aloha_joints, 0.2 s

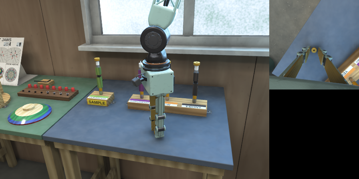R joints 0 44 117 0 19 -28, 704 4 29, -1 0 -100, 48 -88 0, 40. Torso joints 156. Base. Camera 562 721 515, 27 -87 -41, -96 -28 -5
[-0.006, 0.769, 2.050, -0.001, 0.328, -0.492, 0.23, 0.156, 0.000, 0.000, 0.000]

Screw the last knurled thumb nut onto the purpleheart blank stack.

[-0.006, 0.772, 2.052, -0.002, 0.321, -0.492, 0.11, 0.156, 0.000, 0.000, 0.000]
